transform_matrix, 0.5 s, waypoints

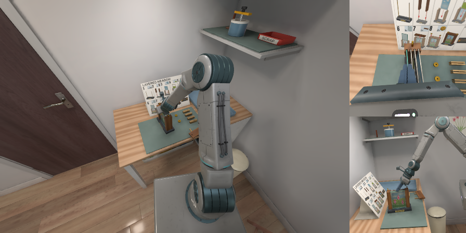R 628 150 190, 57 22 -79, 37 -93 1, 1. Camera 2 139 810, 66 -9 -74, -14 -99 0
matrix: 0.729 0.372 0.574 0.628 0.297 -0.928 0.225 0.150 0.617 0.007 -0.787 0.190; gripper: 0.001

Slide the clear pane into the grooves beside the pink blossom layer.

matrix: 0.729 0.373 0.574 0.627 0.297 -0.928 0.225 0.150 0.617 0.006 -0.787 0.190; gripper: 0.009
